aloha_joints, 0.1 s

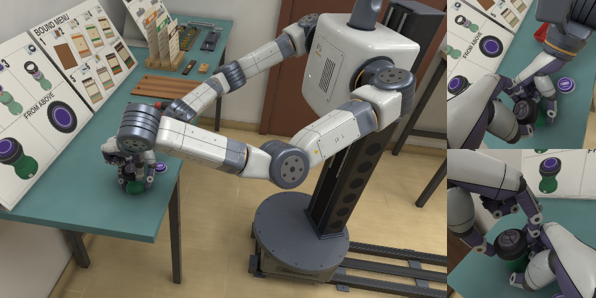R joints 64 -6 -66 56 27 -42 93, 710 206 13, 15 73 -67, 98 -20 0, 25, tips 16 18 124, 15 73 125, 6 43 73, -10 40 65, -21 39 59. L joints 67 18 -20 52 59 -92 -50, 711 210 69, 0 0 -100, -47 88 0, 45, tips 15 -16 124, 24 -76 125, 6 -76 125, -10 -40 65, -21 -39 58. Torso joints 606. Base. Camera 649 791 599, -21 -75 -63, -97 22 7
[1.171, 0.310, -0.349, 0.900, 1.027, -1.612, -0.880, 0.47, 0.015, -0.016, 0.124, 0.024, -0.076, 0.125, 0.006, -0.076, 0.125, -0.010, -0.040, 0.065, -0.021, -0.039, 0.058, 1.117, -0.097, -1.152, 0.972, 0.474, -0.738, 1.626, 0.26, 0.016, 0.018, 0.124, 0.015, 0.073, 0.125, 0.006, 0.043, 0.073, -0.010, 0.040, 0.065, -0.021, 0.039, 0.059, 0.606, 0.000, 0.000, 0.000]

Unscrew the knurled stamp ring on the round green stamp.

[1.173, 0.310, -0.349, 0.898, 1.027, -1.612, -0.881, 0.30, 0.018, -0.053, 0.113, 0.022, -0.058, 0.121, 0.006, -0.058, 0.119, -0.010, -0.040, 0.062, -0.020, -0.040, 0.056, 1.116, -0.097, -1.152, 0.971, 0.473, -0.737, 1.627, 0.10, 0.018, 0.054, 0.113, 0.020, 0.038, 0.112, 0.006, 0.043, 0.070, -0.010, 0.040, 0.063, -0.020, 0.039, 0.057, 0.606, 0.000, 0.000, 0.000]
